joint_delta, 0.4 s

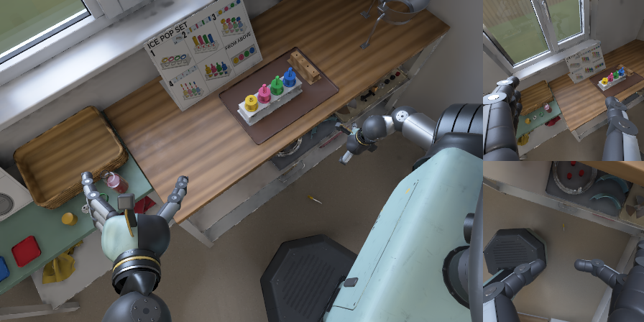R joints -39 20 27 108 -56 -52 131, 231 -434 810, 16 -4 -99, 2 -100 4, 41, tips 0 -36 134, 23 102 129, 0 23 131, -23 102 129. L joints 78 66 -42 144 -67 -12 -160, 498 122 1407, 70 -56 -45, -70 -65 -28, 126, tips 0 76 145, 23 -74 147, 0 -74 147, -23 -74 147. Torso joints 916. Base. Camera 242 139 1902, 25 -28 -93, -83 -55 -6

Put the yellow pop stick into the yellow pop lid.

R574522389313648530369484t500511495i500500501m500495500r500501500 B500500500
